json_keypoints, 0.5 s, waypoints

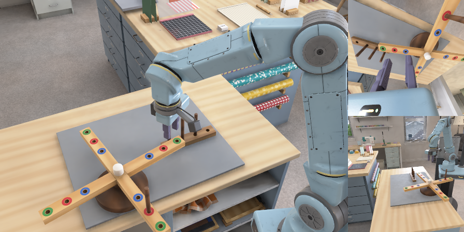R 425 -212 256, 1 0 -100, 59 81 0, 32. Base. Camera 458 428 882, -6 -75 -66, -100 9 -1
{"arm": {"points": [423.4, -212.0, 375.7, 409.3, -233.1, 255.6, 439.9, -191.4, 255.8]}, "base": [0.0, 0.0, 0.000]}

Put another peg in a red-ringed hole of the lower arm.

{"arm": {"points": [360.3, -337.2, 338.1, 346.4, -360.6, 218.1, 375.3, -314.2, 218.1]}}
